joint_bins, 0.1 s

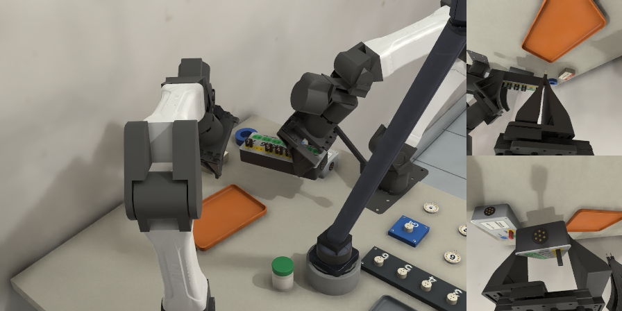R joints 64 -36 140 51 116 43, 186 -153 87, 56 15 -81, -26 96 -1, 70. L joints 48 -7 111 45 76 -20, 262 36 140, 16 -54 -83, 95 31 -1, 5. Camera -437 639 846, 59 -55 -59, -71 -70 -6

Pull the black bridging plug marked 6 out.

129 131 138 118 131 136 203 128 128 140 116 131 132 0
